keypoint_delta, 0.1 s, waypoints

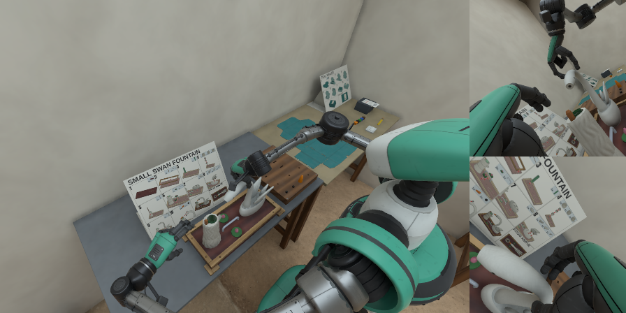R 61 663 583, 24 96 15, -65 5 76, 38, tips 15 20 124, 24 73 125, 7 73 125, -10 40 64, -21 39 59. L -141 729 380, 40 64 66, -33 77 -55, 83, tips 15 2 125, 24 -96 126, 7 -96 125, -10 -41 66, -22 -39 59. Base. Camera 889, 3 67 74, 100 -4 0

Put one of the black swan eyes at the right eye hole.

R494477496498501503504500497t500501499i500500501m500500500r500500502l500500500 L500500500498503498502496502t500500500i500500500m500500500r500500499l500500500 B500500500
